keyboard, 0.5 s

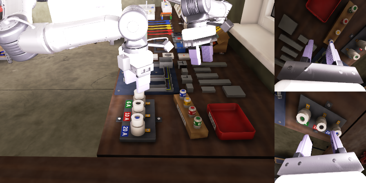R -13 316 548, 1 100 0, 55 0 -83, 52. L 198 296 650, 14 95 -29, -90 0 -44, 37. Base. Camera 454, -2 53 84, 100 4 0

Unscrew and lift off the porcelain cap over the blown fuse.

R> f24 s4 e18 j1 L> f1
